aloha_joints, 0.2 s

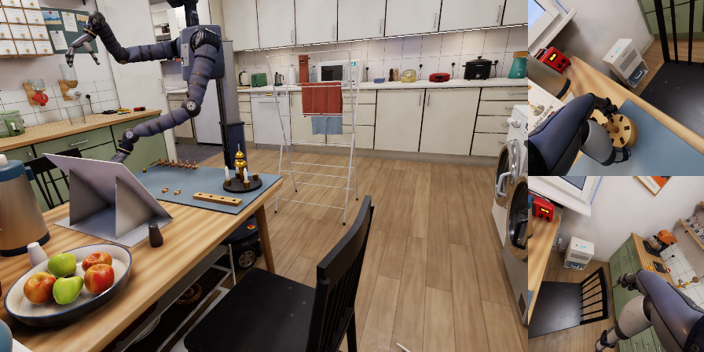R joints 85 19 -57 90 49 -103 55, 607 -59 1313, 0 0 -100, 100 0 0, 96, tips 15 -12 123, 21 106 124, 4 106 125, -13 107 122, -28 104 102. L joints 24 9 -22 55 -3 -43 35, 615 217 784, 0 0 -100, -98 -19 0, 52, tips 15 -11 125, 24 -78 125, 6 -78 125, -10 -40 64, -21 -39 58. Torso joints 866. Base. Camera 718 1753 1270, -48 -80 -35, -84 53 -7
[0.421, 0.164, -0.390, 0.962, -0.055, -0.750, 0.603, 0.54, 0.015, -0.011, 0.125, 0.024, -0.078, 0.125, 0.006, -0.078, 0.125, -0.010, -0.040, 0.064, -0.021, -0.039, 0.058, 1.482, 0.324, -0.994, 1.575, 0.861, -1.802, 0.957, 1.00, 0.015, -0.012, 0.123, 0.021, 0.106, 0.124, 0.004, 0.106, 0.125, -0.013, 0.107, 0.122, -0.028, 0.104, 0.102, 0.866, 0.000, 0.000, 0.000]

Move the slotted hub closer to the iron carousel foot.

[0.407, 0.175, -0.387, 1.008, -0.046, -0.778, 0.597, 0.39, 0.016, -0.023, 0.124, 0.023, -0.071, 0.124, 0.006, -0.072, 0.124, -0.010, -0.040, 0.061, -0.021, -0.039, 0.057, 1.482, 0.325, -0.994, 1.576, 0.861, -1.803, 0.958, 1.00, 0.015, -0.012, 0.123, 0.021, 0.106, 0.124, 0.004, 0.106, 0.125, -0.013, 0.107, 0.122, -0.028, 0.104, 0.102, 0.866, 0.000, 0.000, 0.000]
